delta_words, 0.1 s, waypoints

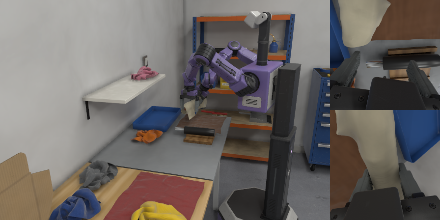R 195 597 1913, -42 86 27, -72 -50 48, 52. L 140 580 1731, 0 100 0, 84 0 -54, 94. Base. Camera 732, -1 32 95, 100 3 0

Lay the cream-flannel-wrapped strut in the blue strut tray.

R right 1 up 4 near 1 tipaway 0 close 9 L right 1 away 1 tipaway 0 B500500514
